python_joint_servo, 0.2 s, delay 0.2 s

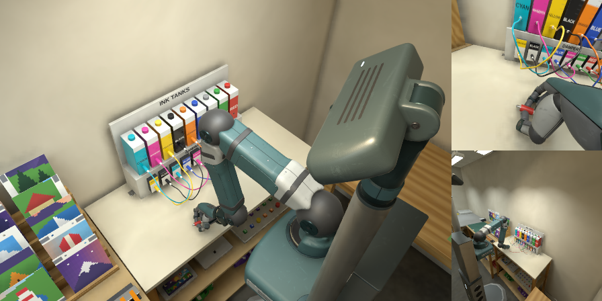R joints -5 66 132 -63 40, 458 70 -4, 20 41 -89, 90 -44 0, 2, tips 18 34 106, 19 57 108, 7 44 63. Torso joints 788. Base. Camera -110 531 1197, 46 -50 -74, -73 -68 1
arm.servo_j([-0.091, 1.157, 2.304, -1.098, 0.702])
arm.gripper.move(0.002)
arm.move_thumb(0.018, 0.034, 0.106)
arm.move_index(0.019, 0.057, 0.108)
arm.move_middle(0.007, 0.044, 0.063)
torso.move(0.788)
base.move(0.000, 0.000, 0.000)

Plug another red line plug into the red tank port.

arm.servo_j([-0.091, 1.146, 2.312, -1.095, 0.702])
arm.gripper.move(0.000)
arm.move_thumb(0.019, 0.046, 0.100)
arm.move_index(0.021, 0.045, 0.101)
arm.move_middle(0.007, 0.045, 0.063)
